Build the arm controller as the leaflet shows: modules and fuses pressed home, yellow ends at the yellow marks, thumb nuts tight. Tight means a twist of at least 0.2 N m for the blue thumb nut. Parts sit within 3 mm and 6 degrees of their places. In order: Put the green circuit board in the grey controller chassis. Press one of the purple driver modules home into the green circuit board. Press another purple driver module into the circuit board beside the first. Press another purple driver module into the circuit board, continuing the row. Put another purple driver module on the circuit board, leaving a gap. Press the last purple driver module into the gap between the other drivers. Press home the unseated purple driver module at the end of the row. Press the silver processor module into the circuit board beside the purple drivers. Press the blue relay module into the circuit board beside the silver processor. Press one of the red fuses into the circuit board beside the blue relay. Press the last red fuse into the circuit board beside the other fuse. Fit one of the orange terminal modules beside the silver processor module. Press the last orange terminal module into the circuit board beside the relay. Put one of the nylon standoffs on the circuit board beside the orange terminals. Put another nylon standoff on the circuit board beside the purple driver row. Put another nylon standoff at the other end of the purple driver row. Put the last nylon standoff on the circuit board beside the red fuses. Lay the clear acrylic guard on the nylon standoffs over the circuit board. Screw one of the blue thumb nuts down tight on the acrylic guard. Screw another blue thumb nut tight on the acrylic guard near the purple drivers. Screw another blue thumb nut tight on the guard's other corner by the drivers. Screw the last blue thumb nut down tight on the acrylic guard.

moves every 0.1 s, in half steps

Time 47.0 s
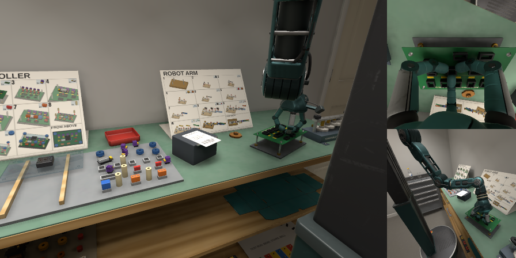C520 R592572444497600503402498480017t500484635i515509636m485509637e552513377

R498504501
R500504500
R502502499t500516489i476486475
R502504499
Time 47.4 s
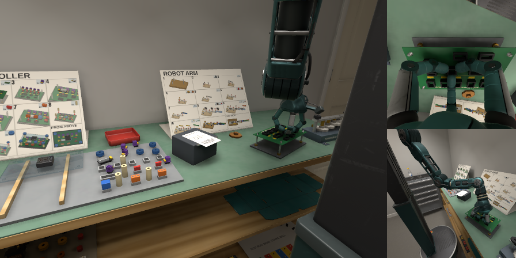C520 R592573444497600503402498480017t500484635i515509636m485509637e552513377

R502504501
R501502502
R499500502500498500500
R498500501
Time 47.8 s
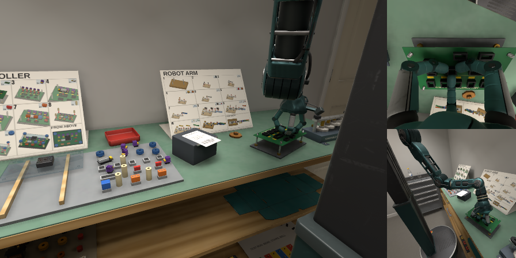C520 R592574444497600503402498479017t500484635i515509636m485509637e552512377

R498502499500500500500
R499502498
R500502500
hold
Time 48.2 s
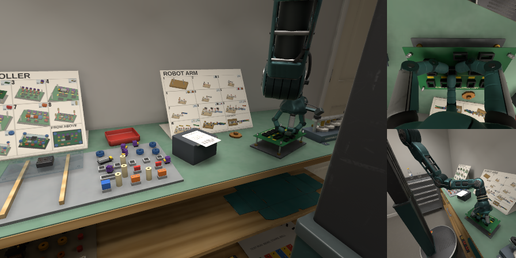C520 R592574444497600503402498480017t500484635i515509636m485509637e552513377

hold
hold
R500504500
R500510500
R500518500
